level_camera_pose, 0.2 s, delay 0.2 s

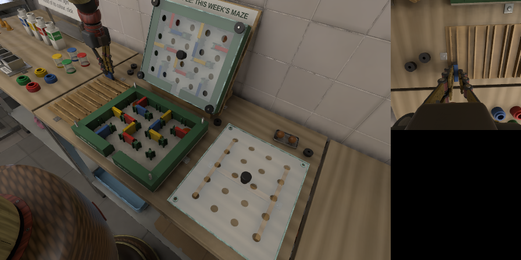R -379 535 811, 0 100 -1, -56 -1 -83, 12. Base. Camera 1453, 4 76 65, 100 -5 0
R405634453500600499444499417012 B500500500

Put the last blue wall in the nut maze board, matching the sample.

R405631453500600499444499417008
